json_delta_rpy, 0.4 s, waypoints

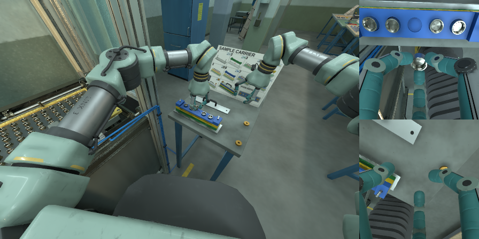R 641 -248 160, 6 13 -99, -48 -87 -14, 48, tips 0 -47 147, 21 12 147, -21 13 146. L 571 -10 135, -2 1 -100, 5 -100 -1, 20, tips 0 18 146, 16 -9 146, -16 -9 146. Base. Head 8 47. Camera 107 9 533, 67 10 -74, 14 -99 0

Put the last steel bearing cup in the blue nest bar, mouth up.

{"right": {"position": {"x": -0.3, "y": 0.3, "z": 0.2}, "thumb": {"thumb_x": 0.0, "thumb_y": -0.1, "thumb_z": 0.3}, "index": {"index_x": 0.3, "index_y": 0.4, "index_z": -0.8}, "middle": {"middle_x": 0.1, "middle_y": 0.0, "middle_z": 0.0}}, "left": {"position": {"x": 38.7, "y": -14.4, "z": -28.3}, "rotation": {"roll": -0.1, "pitch": -1.0, "yaw": -1.6}, "grip": 0.04, "thumb": {"thumb_x": 0.0, "thumb_y": -4.7, "thumb_z": -1.8}, "index": {"index_x": -5.0, "index_y": 3.9, "index_z": -2.3}, "middle": {"middle_x": 4.9, "middle_y": 2.9, "middle_z": -2.0}}, "head": {"pan": -0.1, "tilt": 0.0}}
